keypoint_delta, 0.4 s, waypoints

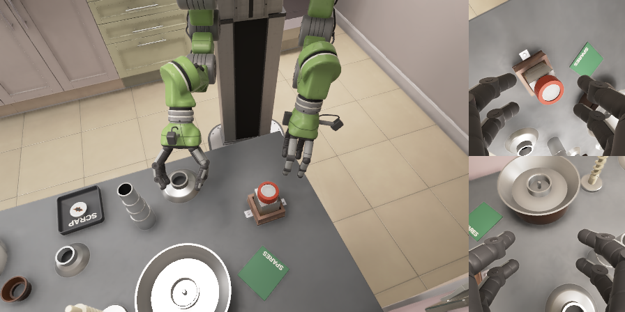R -141 627 358, -4 73 -68, -100 0 6, 68, tips 18 -42 147, 18 42 147, -18 42 147, -18 -42 147. L 140 633 418, -13 91 -38, -11 -40 -91, 66, tips 18 41 147, 18 -41 147, -18 -40 146, -18 40 147. Base. Camera 828, -2 82 57, 100 2 0

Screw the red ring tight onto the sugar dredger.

done
